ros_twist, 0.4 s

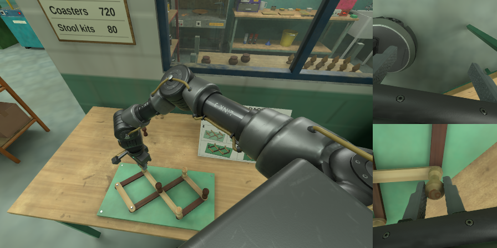R 546 -63 92, 0 0 -100, 94 34 0, 26. L 331 450 163, 0 0 -100, 99 13 0, 110. Base. Camera 118 -41 766, 59 -36 -72, -52 -85 0

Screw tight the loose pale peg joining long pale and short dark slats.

right_twist: {linear: {x: 0.002, y: 0.000, z: -0.002}, angular: {x: 0.00, y: 0.00, z: -2.08}}
right_gripper: {position: 0.000}
left_twist: {linear: {x: 0.000, y: 0.000, z: 0.000}, angular: {x: 0.00, y: 0.00, z: 0.00}}
left_gripper: {position: 0.110}
cmd_vel: {linear: {x: 0.000, y: 0.000}, angular: {z: 0.000}}
